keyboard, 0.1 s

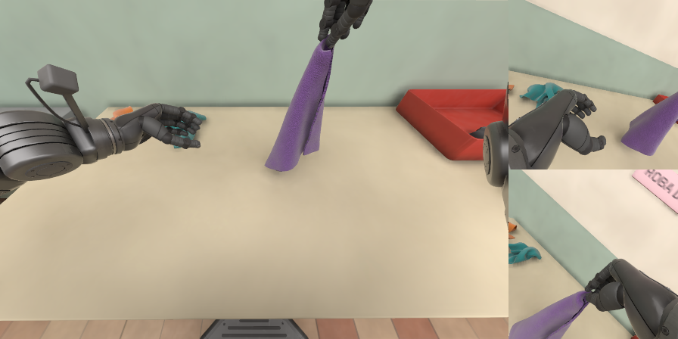R 120 59 336, -11 93 36, -26 -38 89, 0, tips 14 38 125, 23 51 126, 2 50 126, -13 47 122, -28 49 109. L -132 228 309, 83 52 19, 16 9 -98, 51, tips 15 -14 124, 21 -79 125, 4 -79 125, -12 -80 122, -27 -82 109. Base. Head 0 34. Camera 400, 0 75 66, 100 0 0

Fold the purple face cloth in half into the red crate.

R> r10 s2 L> r11 s1
